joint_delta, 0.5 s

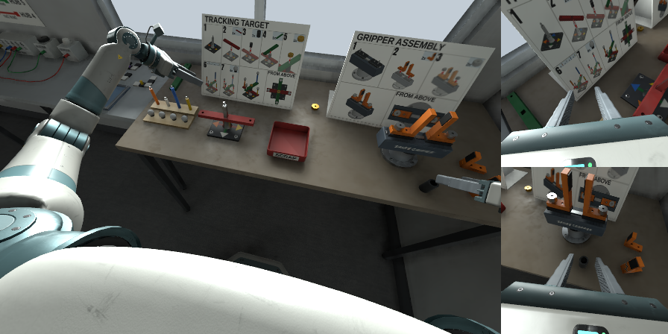R joints 29 101 -50 134 -134 37 55, 497 -475 99, 66 8 -75, 12 -99 0, 54. L joints 48 50 -28 81 -100 70 -29, 767 400 109, 54 -46 -71, -65 -76 0, 52. Torso joints 650. Base. Camera 121 16 561, 53 13 -84, 23 -97 0

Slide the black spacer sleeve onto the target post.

R504467455519391556614500 L499501497503460479560500 B500500500
